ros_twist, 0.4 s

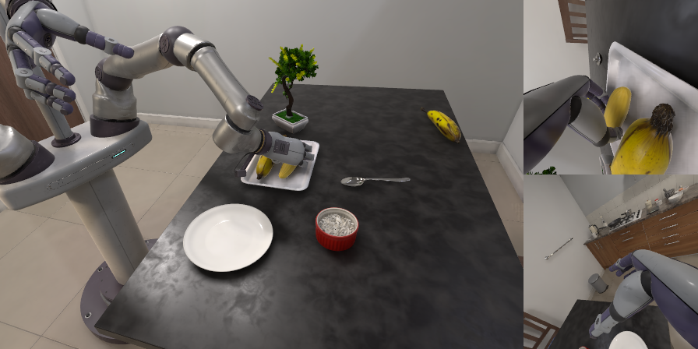R 612 -92 411, 81 37 -46, 39 -92 -5, 106, tips 16 -12 136, 28 115 137, 6 116 138, -18 116 134. L 649 341 25, -29 71 -64, -94 -33 5, 32, tips 17 -24 137, 24 -72 138, 6 -73 138, -13 -67 134. Camera 1052 -283 523, -52 61 -59, 79 61 -6

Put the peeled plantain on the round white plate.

right_twist: {linear: {x: 0.000, y: 0.000, z: 0.000}, angular: {x: 0.00, y: 0.00, z: 0.00}}
right_gripper: {position: 0.106}
right_thumb: {thumb_x: 0.000, thumb_y: 0.000, thumb_z: 0.000}
right_index: {index_x: 0.000, index_y: 0.000, index_z: 0.000}
right_middle: {middle_x: 0.000, middle_y: 0.000, middle_z: 0.000}
right_ring: {ring_x: 0.000, ring_y: 0.000, ring_z: 0.000}
left_twist: {linear: {x: 0.000, y: 0.000, z: 0.008}, angular: {x: 0.00, y: 0.00, z: 0.00}}
left_gripper: {position: 0.017}
left_thumb: {thumb_x: 0.000, thumb_y: 0.005, thumb_z: 0.003}
left_index: {index_x: 0.000, index_y: -0.004, index_z: 0.000}
left_middle: {middle_x: 0.000, middle_y: -0.004, middle_z: 0.001}
left_ring: {ring_x: 0.000, ring_y: 0.000, ring_z: 0.000}
